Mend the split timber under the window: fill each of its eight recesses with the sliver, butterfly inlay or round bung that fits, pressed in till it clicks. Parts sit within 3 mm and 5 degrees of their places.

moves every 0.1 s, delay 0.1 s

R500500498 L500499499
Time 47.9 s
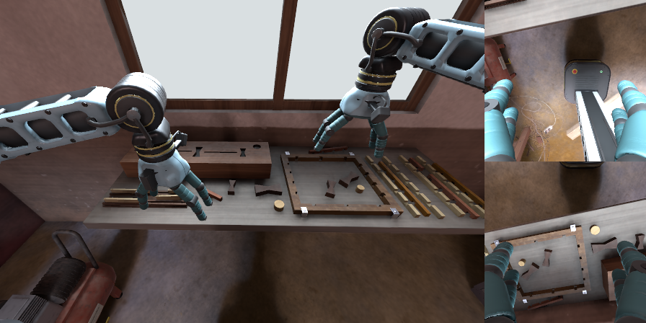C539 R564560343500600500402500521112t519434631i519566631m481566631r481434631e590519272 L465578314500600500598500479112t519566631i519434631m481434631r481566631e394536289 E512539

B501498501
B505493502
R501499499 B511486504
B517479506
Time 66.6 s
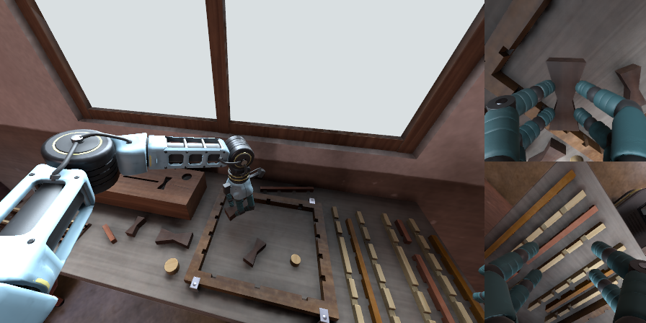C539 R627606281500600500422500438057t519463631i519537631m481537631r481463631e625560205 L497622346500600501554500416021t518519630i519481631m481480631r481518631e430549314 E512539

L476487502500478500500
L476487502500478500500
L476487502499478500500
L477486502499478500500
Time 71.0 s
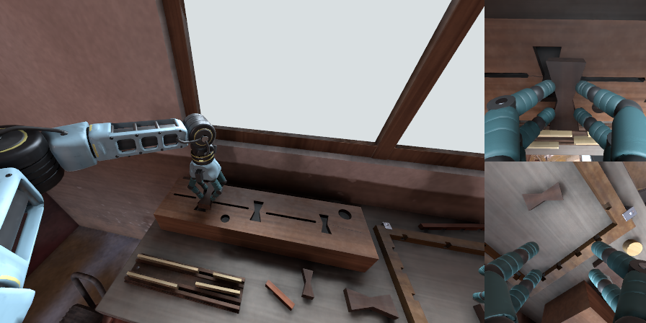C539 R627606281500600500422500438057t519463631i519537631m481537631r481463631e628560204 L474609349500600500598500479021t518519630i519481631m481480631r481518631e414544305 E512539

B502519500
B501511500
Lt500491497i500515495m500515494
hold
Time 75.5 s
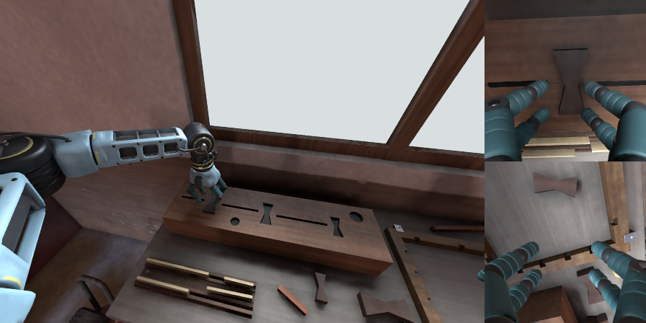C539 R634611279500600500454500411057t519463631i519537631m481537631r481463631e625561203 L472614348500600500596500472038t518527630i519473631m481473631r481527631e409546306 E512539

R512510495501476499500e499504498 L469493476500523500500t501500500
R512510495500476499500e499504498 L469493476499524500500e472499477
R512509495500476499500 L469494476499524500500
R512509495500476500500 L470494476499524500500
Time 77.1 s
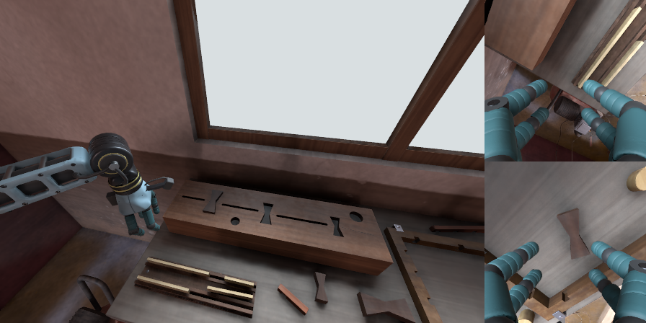C539 R651625273500600500563500422057t519463631i519537631m481537631r481463631e624562202 L438606322500600500534500406039t519527631i519472631m481473631r481528631e380553272 E512539

R509507496500482500500
R506505496500487499500 L499500499
R503502497500492500500
hold
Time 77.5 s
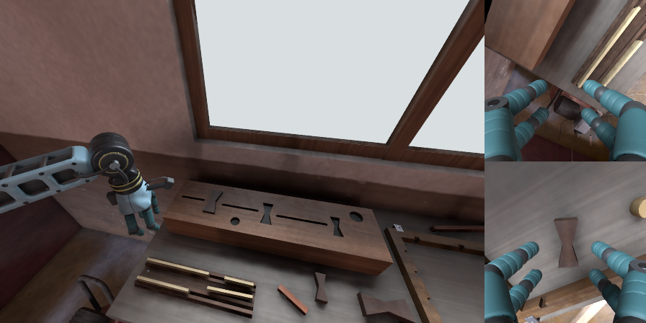C539 R655628271500600500579500439057t519463631i519537631m481537631r481463631e625562202 L438606322500600500534500406039t519527631i519472631m481473631r481528631e380553272 E512539

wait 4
R500499499
L500500499
R500500499
hold
hold
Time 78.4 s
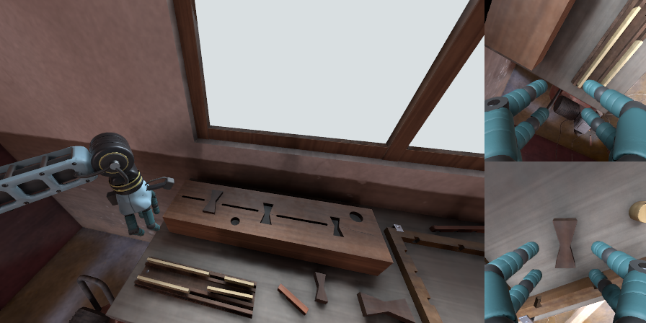C539 R655628271500600500581500441057t519463631i519537631m481537631r481463631e625562202 L438606322500600500534500406039t519527631i519472631m481473631r481528631e380553272 E512539

hold
R500507500t500505500i500495500m500495500r500505500
R500515501501500499500
R500522501t500505500i500495500m500495500r500505500
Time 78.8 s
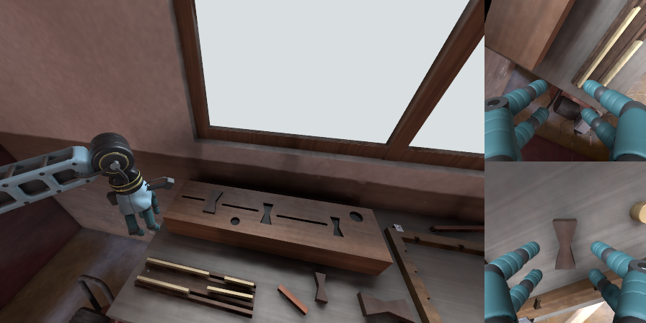C539 R656630271500600500581500441053t519466631i519535631m481535631r481465631e625561203 L438606322500600500534500406039t519527631i519472631m481473631r481528631e380553272 E512539

R500523500t500505500i500495500m500495500r500505500e503494507
R500518500t500505500i500495500m500495500r500505500e502494506
R500513499t500505500i500495500m500495500r500505500e503494507
Rt500505500i500495500m500495500r500505500
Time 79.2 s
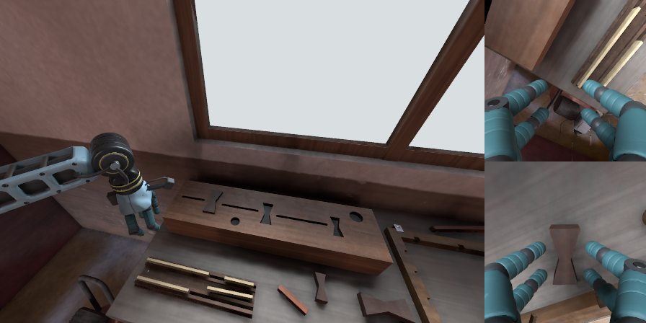C539 R656637272500600500581500441042t519472631i519529631m481529631r481471631e625560205 L438606322500600500534500406039t519527631i519472631m481473631r481528631e380553272 E512539

Rt500505500i500495500m500495500r500505500
Rt500504500i500495500m500495500r500505500
Rt500504500i500495500m500495500r500505500
Rt500504500i500495500m500495500r500505500
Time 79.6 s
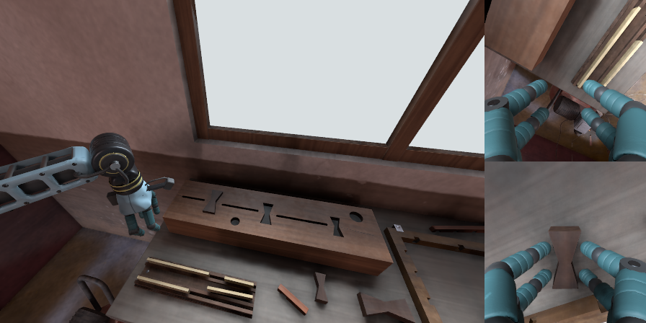C539 R656639272500600500581500441031t519477631i519524631m481524631r481476631e626559205 L438606322500600500534500406039t519527631i519472631m481473631r481528631e380553272 E512539

Rt500504500i500495500m500495500r500505500
Rt500504500i500495500m500495500r500505500
Rt500504500i500495500m500495500r500505500
Rt500500501i500499500m500499500r500501500
R499498499t500504499i500493498m500493498r500507498
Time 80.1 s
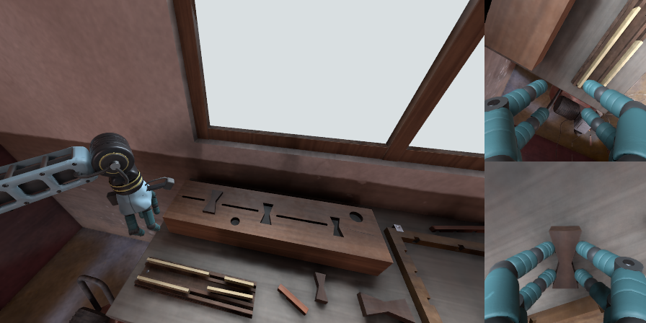C539 R656638272500600500581500441022t519482631i519519632m481519632r481481632e626559205 L438606322500600500534500406039t519527631i519472631m481473631r481528631e380553272 E512539

R499490499t500508497i500487495m500487495r500513495
R498478500t500511495i500482493m500483493r500517493
R491465503
R481457508500499500500i500484494
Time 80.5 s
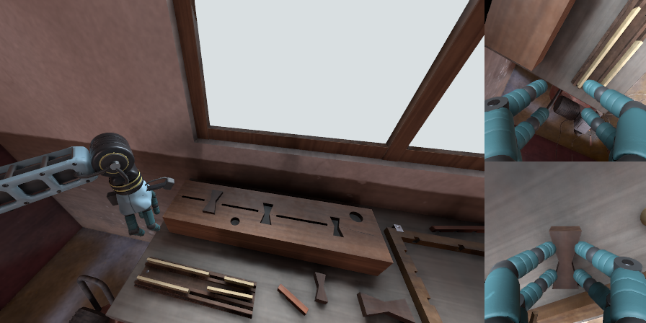C539 R656634272501600500581500441019t518483630i519518631m481517631r481483631e625559204 L438606322500600500534500406039t519527631i519472631m481473631r481528631e380553272 E512539

R465460516500497500500t500509497
R452468522500496500500
R443474527500495500500
R440477529499494501500
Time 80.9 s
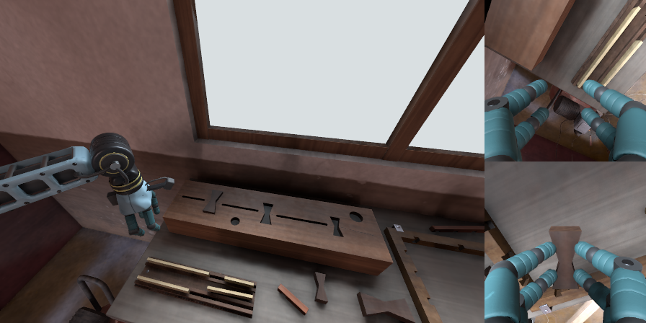C539 R646623276501600501582500443019t518483630i519518631m481517631r481483631e625559203 L438606322500600500534500406039t519527631i519472631m481473631r481528631e380553272 E512539

R439478529499494501500
R439478529500494501500
R438479529500495501500
R437481529500495501500
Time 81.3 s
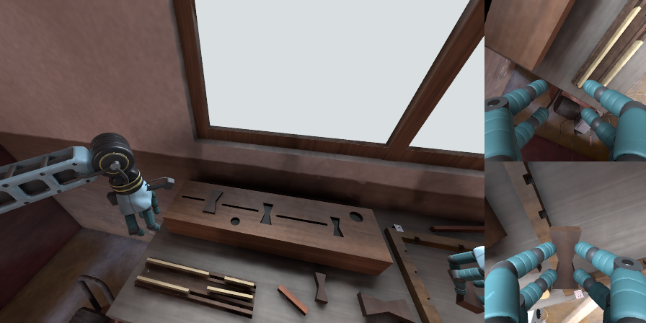C539 R624614288501600500586499450019t518483630i519518631m481517631r481483631e627556210 L438606322500600500534500406039t519527631i519472631m481473631r481528631e380553272 E512539

R437485529500495501500e502485543
R436490530500494501500e499481547
R436495530501494501500
R436499530500494501500
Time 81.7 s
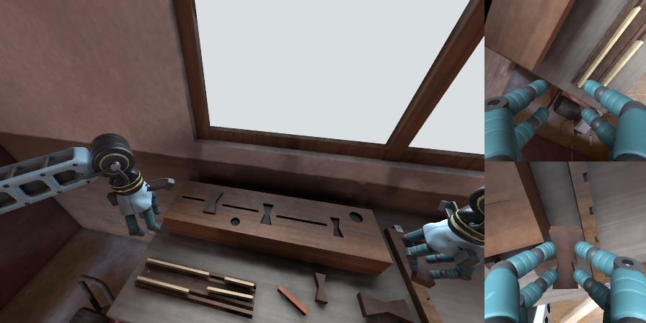C539 R602610298501600500589499455019t518483630i519518631m481517631r481483631e628552224 L438607322500600500534500406039t519527631i519472631m481473631r481528631e380553272 E512539

R435501530500494501500
R435502530500494501500
R435502530501495501500e476487559
R435502530501495501500e471487557
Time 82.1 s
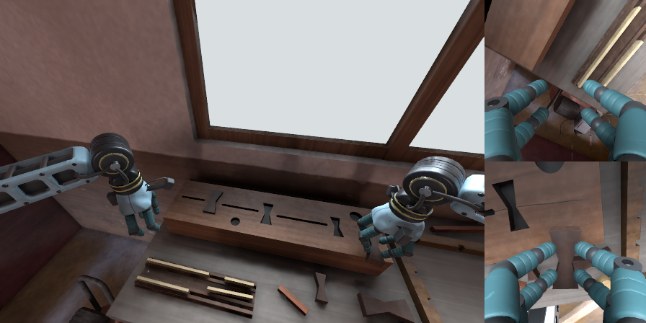C539 R581610308501600500592499461019t518483630i519518631m481517631r481483631e624546243 L438606322500600500534500406039t519527631i519472631m481473631r481528631e380553272 E512539

R435501530501494501500
R435501530501494501500
R435502530501494501500
R436502530501495501500
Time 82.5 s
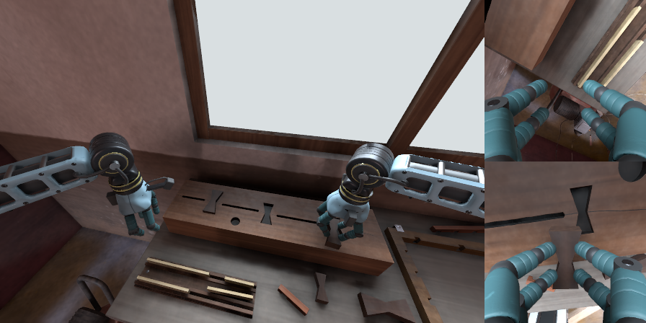C539 R559610319501600500595499467019t518483630i519518631m481517631r481483631e613542263 L438606322500600500534500406039t519527631i519472631m481473631r481528631e380553272 E512539

R436502530501494501500
R436502529501494501500
R437502529501494501500
R441502527501495501500
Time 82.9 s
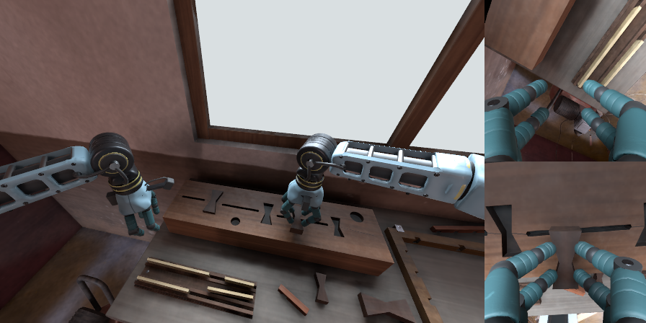C539 R538611330501600500597499474019t518483630i519518631m481517631r481483631e597543278 L438606322500600500534500406039t519527631i519472631m481473631r481528631e380553272 E512539

R451501522501496501500
R464501516501497501500
R479500508
hold
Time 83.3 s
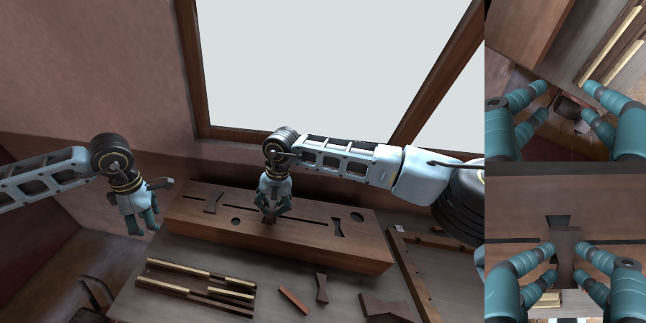C539 R522611337501600500598499478019t518483630i519518631m481517631r481483631e580545286 L438606322500600500534500406039t519527631i519472631m481473631r481528631e381553271 E512539

R498500500
hold
hold
hold
hold
